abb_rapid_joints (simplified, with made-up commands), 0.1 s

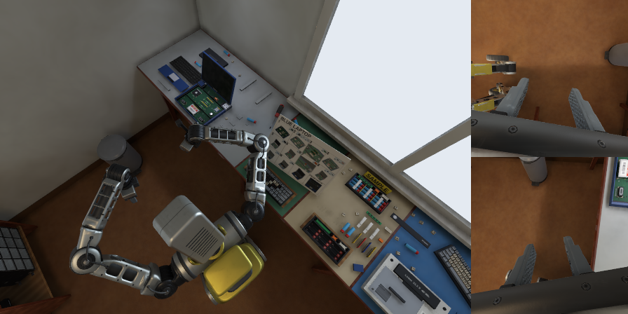R joints 109 45 -73 99 94 -93 32, 489 -169 313, 43 19 -88, 41 -91 0, 44. L joints 136 26 -110 86 121 -104 133, 430 154 319, 4 21 -98, 98 -18 0, 62. Torso joints 292. Base. Camera -66 -67 1268, 34 -24 -91, -61 -79 -2
T_ROB_R: MoveAbsJ [108.7,45.4,-73.2,99.2,93.6,-93.5,32.0], v10, fine, tool0;
T_ROB_R: g_MoveTo 43.6;
T_ROB_L: MoveAbsJ [136.2,25.8,-110.1,86.0,121.4,-104.5,132.9], v10, fine, tool0;
T_ROB_L: g_MoveTo 62.4;
Set_torso [292.0];
Set_base [0.0,0.0,0.0];

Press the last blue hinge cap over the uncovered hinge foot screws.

T_ROB_R: MoveAbsJ [108.7,45.3,-73.3,99.1,93.6,-93.5,31.9], v400, fine, tool0;
T_ROB_L: MoveAbsJ [136.1,25.8,-110.1,85.9,121.4,-104.5,132.9], v400, fine, tool0;
Set_base [-63.6,0.8,-1.5];
